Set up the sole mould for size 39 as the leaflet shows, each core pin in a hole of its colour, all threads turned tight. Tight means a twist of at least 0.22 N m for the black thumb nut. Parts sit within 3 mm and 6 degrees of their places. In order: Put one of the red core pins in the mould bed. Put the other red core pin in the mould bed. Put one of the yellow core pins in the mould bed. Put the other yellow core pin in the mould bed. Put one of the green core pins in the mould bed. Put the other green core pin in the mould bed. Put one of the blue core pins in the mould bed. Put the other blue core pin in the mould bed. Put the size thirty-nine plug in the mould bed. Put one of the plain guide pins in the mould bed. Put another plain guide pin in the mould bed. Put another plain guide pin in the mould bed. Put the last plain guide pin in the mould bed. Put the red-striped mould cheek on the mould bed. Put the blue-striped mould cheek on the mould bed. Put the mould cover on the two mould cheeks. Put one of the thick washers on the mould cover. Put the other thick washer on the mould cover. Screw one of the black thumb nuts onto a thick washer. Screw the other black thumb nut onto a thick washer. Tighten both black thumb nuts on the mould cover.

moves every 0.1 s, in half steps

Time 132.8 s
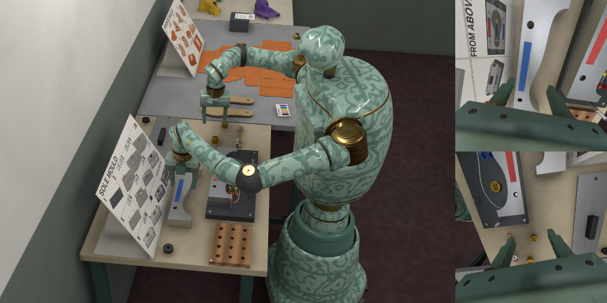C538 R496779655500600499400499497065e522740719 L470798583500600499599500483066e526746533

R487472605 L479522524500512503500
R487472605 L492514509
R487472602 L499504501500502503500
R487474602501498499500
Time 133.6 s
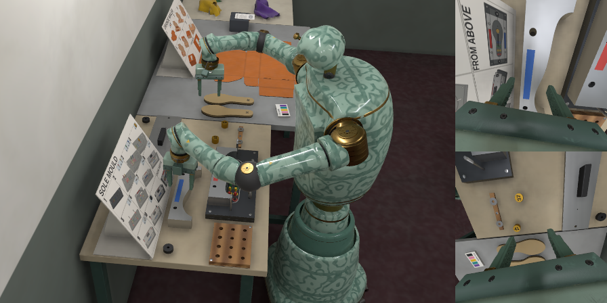C538 R491774694500600499400500496065e544734739 L469801585498600499598501479066e525748538

R499536510
R500522500 L500498500
R501508499
hold
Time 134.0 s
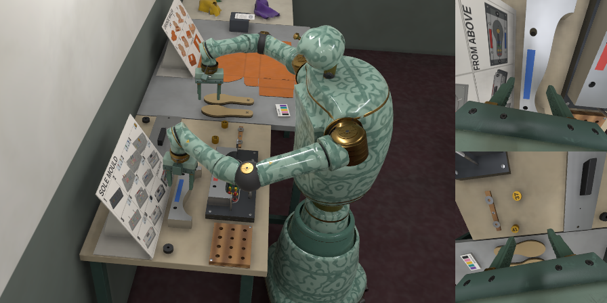C538 R490779694500600500400500496065e545735740 L469801585498600499598501479066e525748538

hold
L500516500501500499494
L500532500
L501528501
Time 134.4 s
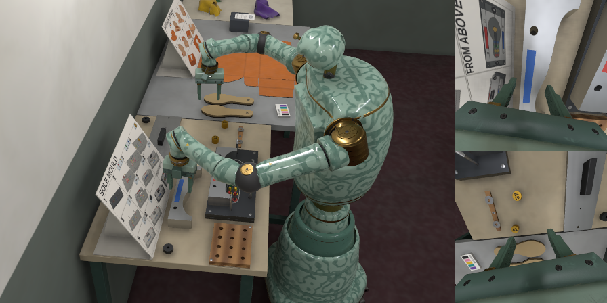C538 R490779694500600500400500496065e545735740 L468805585499600500598501480060e525750539

L503518500
L503528500
L500542500
L500540500
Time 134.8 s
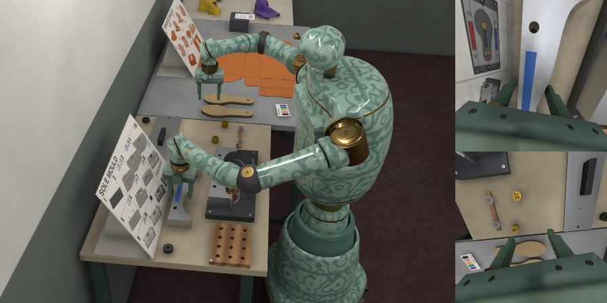C538 R491779694500600500400500496065e545735740 L468812585499600500598501479060e526753540

L500526500
L501512499
hold
hold
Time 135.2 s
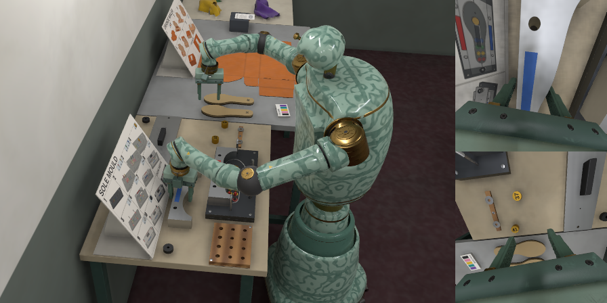C538 R491779694500600500400500496065e545735740 L468815585499600500598501479060e527755541

L501498501501500501460
L501498501501500501460
L501500499500500500460
L501500499500500500490
L501500499500500500490
L501500499500500500490
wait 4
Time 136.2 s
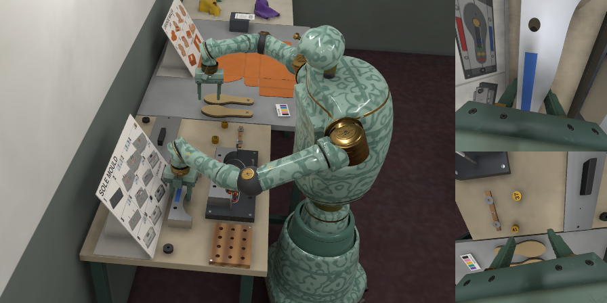C538 R491779694500600500400500496065e545735740 L469815585499600501598501479048e527755541

L501486499
L500470500
L502442507500504500500
L509420517501508501500
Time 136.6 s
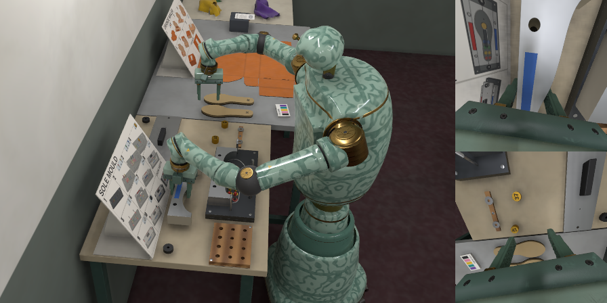C538 R490779694500600500400500496065e545736740 L469809586499600500598501478048e526753540

L516408530501516501500
L520414539501526499500
L520434542501530499500
L520456539501530501500
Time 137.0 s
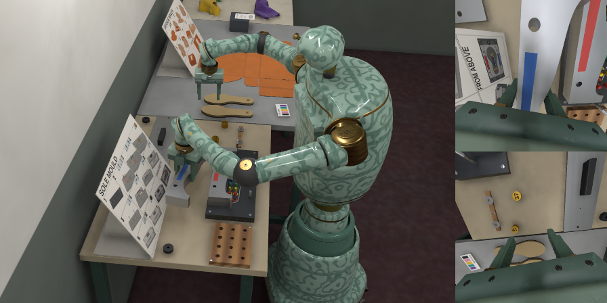C538 R490779694500600500400500496065e545735740 L473796593499600499591501459048e524747540

L520466534501530501500
L522472529501530499500
L522474527501530499500
L519476524500530500500
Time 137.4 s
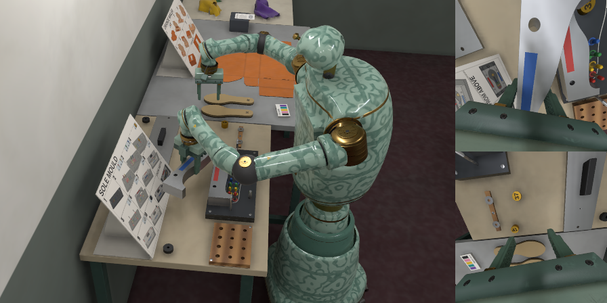C538 R490779694500600500400500496065e545735740 L477792599498600499579501438048e524746543

L519480521501528499500
L520482520501528499500
L520482520500530500500
L519482518500528500500
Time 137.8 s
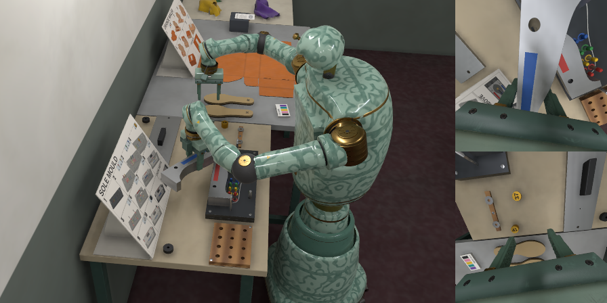C538 R490779694500600500400500496065e545735740 L481791604498600500562501422048e523746545

L519484515501528499500
L517484514501528499500
L520484514501528499500
L520484514499528499500
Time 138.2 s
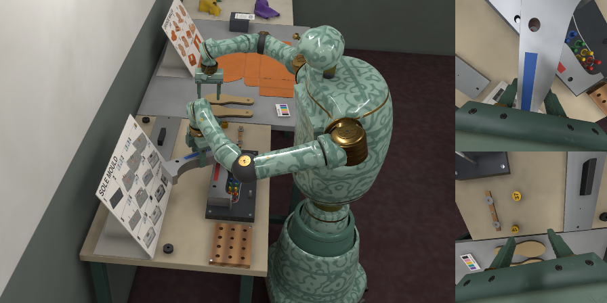C538 R490779694500600500400500496065e545735740 L484790607499600500542501409048e524747546

L519486512499528499500
L519486512500528500500
L520486511501530499500
L519484510500530497500
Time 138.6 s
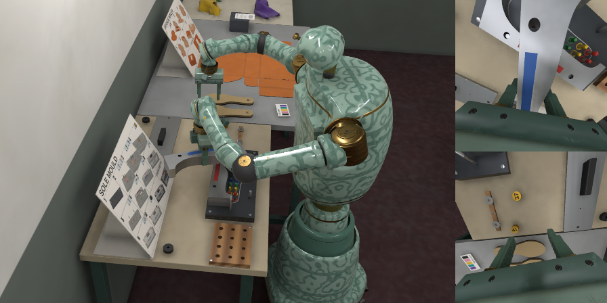C538 R490779694500600500400500496065e545735740 L488789610499600500520501402048e524748547

L519484510500528500500
L519486510500528500500
L518488507499528499500
L518486507499528499500
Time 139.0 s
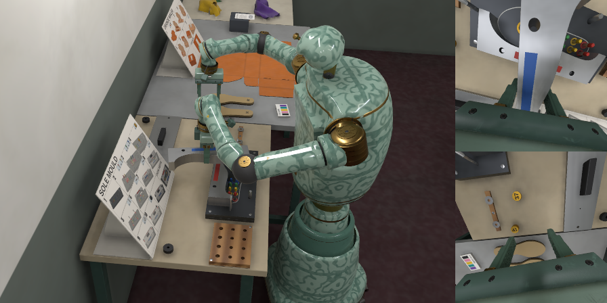C538 R490779694500600500400500496065e545735740 L491788612499600500497500400048e524749547

L520486505500528500500
L520488505500526500500
L513490504499516499500
hold
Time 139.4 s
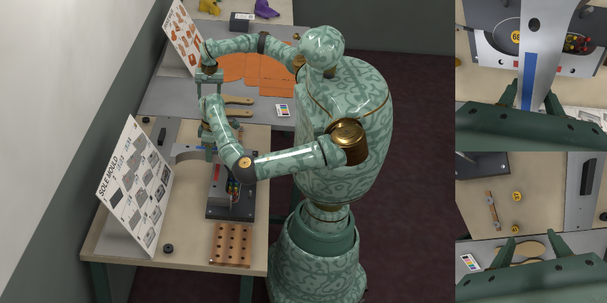C538 R490779694500600500400500496065e545735740 L494788613499600500480500402048e524750548

hold
L501488499
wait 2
L504488499
L506486500
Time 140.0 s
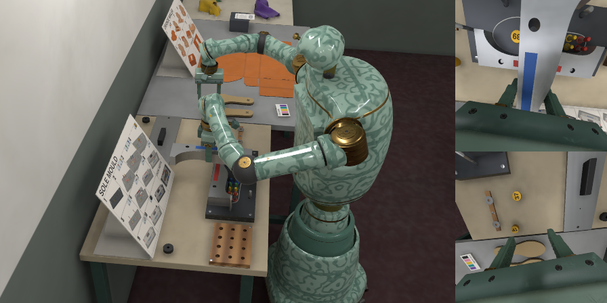C538 R490779694500600500400500496065e545735740 L494788613499600500481500402048e524750548

hold
L503488500500502500500
hold
hold
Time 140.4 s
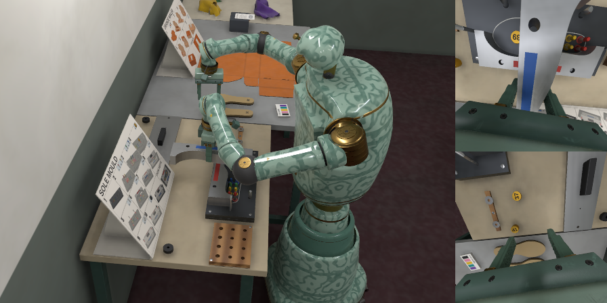C538 R490779694500600500400500496065e545735740 L494788613499600501480500402048e524750547

L510488501499512499500
L518488504499526499500
L521488507499530499500
L520486505500528500500
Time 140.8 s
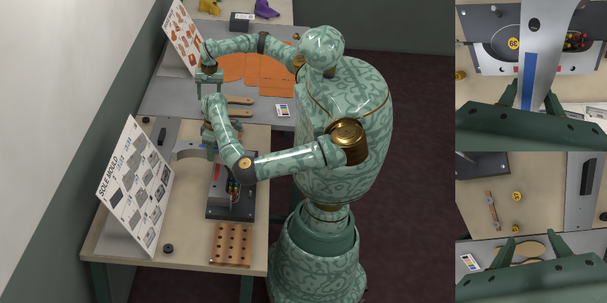C538 R490779694500600500400500496065e545735740 L497788613499600500464500407048e524750548

L520488503500528500500
L521488501499528499500
L523488503499528499500
L521488504499528501500
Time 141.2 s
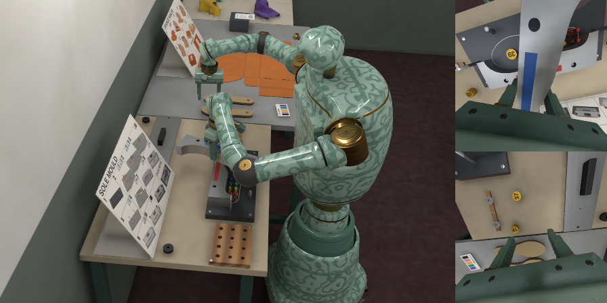C538 R490779694500600500400500496065e545735740 L501787614499600500444500417048e525752547

L521488501499530501500
L521488501499530499500e504512501
L523488500499528499500e504510501
L523488500499528499500e498494493
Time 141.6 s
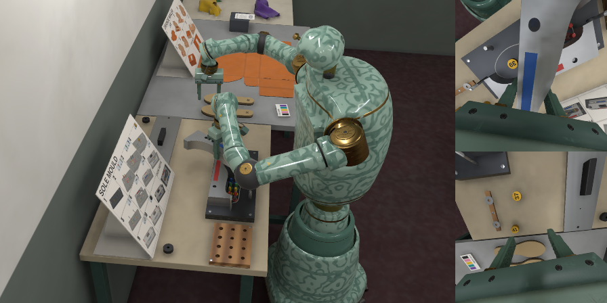C538 R490779694500600500400500496065e545735740 L505787614499600501426499433048e526755548

L523488500499528499500e494482489
L524488498497528500500e496484490
L524488498499530501500e497492492
L524488498500530500500e498496493
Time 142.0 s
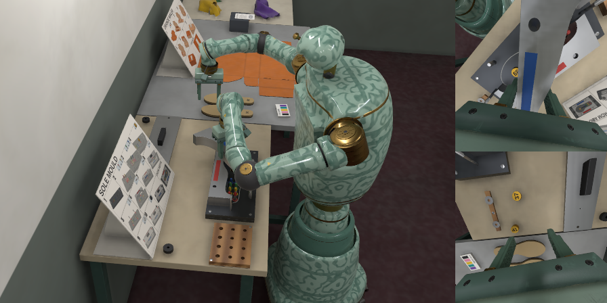C538 R490779694500600500400500496065e545735740 L510787614499600501412499453048e526755546

L525488497499528499500e498494493
L527486495497528500500e497486489
L528488494497528500500e494482486
L530488493497528500500e494484486
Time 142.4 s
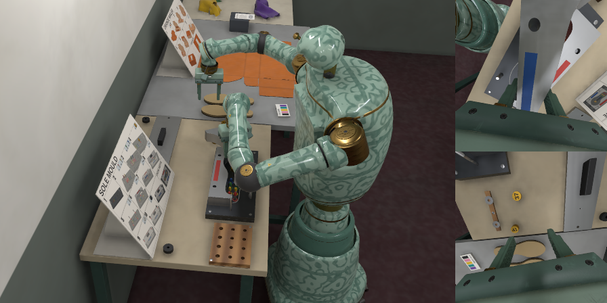C538 R490779694500600500400500496065e545735740 L516787613499600500403499474048e526754544

L531488491497530500500e497490486
L531488491500530500500e498494487
L534490488500528500500e497490483
L535492487497528500500e496482482
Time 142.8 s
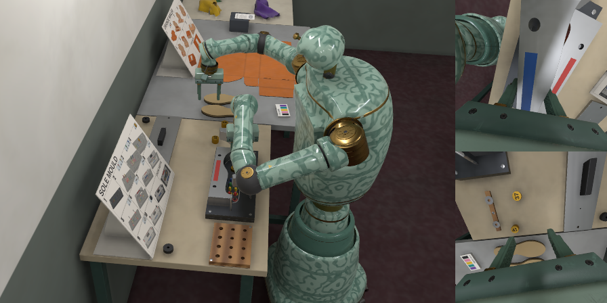C538 R490779694500600500400500496065e545735740 L523787611499600501400499498048e527755542

L537496485497526500500e498488484
L538502484499524501500e503502483
L532518487499518501500e508520486
L524530490497512500500e514530489
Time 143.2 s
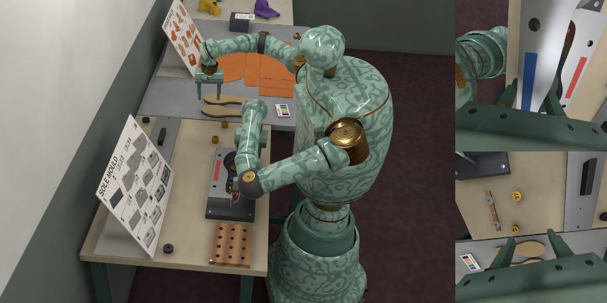C538 R490779694500600500400500496065e545735740 L530790608499600501401499517048e529758538

L514530494497506500500e514532491
L506522497e511522494
L503508500e501506496
L503496500499500501500e496494499
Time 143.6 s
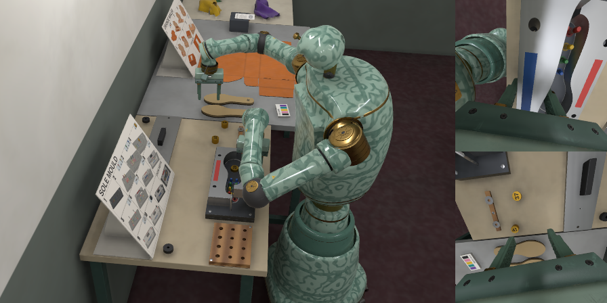C538 R490779694500600500400500496065e545735740 L532797607499600500402499519048e532765538

Le494490497
L500488500e494488497
Le494488497
L501488501499502501500e491490497
